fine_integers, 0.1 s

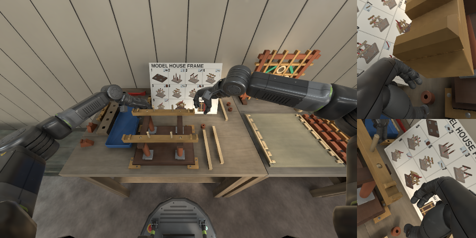R 518 -111 951, 0 0 -100, 84 55 0, 38, tips 15 20 124, 24 73 126, 7 73 126, -10 40 66, -21 39 59. L 583 199 830, 0 0 -100, -50 86 0, 38, tips 15 -20 125, 24 -73 126, 7 -73 126, -10 -41 66, -21 -39 60. Base. Head 0 45. Camera 108 0 1347, 66 0 -75, 0 -100 0
51842,-11055,95095,-14903,-27636,-33,3820,1515,2006,12449,2392,7319,12583,667,7334,12577,-975,4033,6600,-2098,3934,5930,58333,19910,82955,8189,-30312,-44,3757,1480,-2038,12479,2395,-7293,12558,669,-7297,12572,-1028,-4065,6640,-2117,-3896,5963,0,0,0,-4,7855

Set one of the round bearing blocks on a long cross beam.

52871,-13400,89859,-13199,-28524,-57,3831,1530,1976,12447,2390,7324,12581,665,7339,12573,-977,4034,6607,-2161,3933,5966,58347,19928,82948,8186,-30312,-25,3763,1490,-2031,12480,2393,-7299,12556,667,-7302,12568,-1035,-4068,6582,-2130,-3939,5927,4,-1,-3,-6,7832
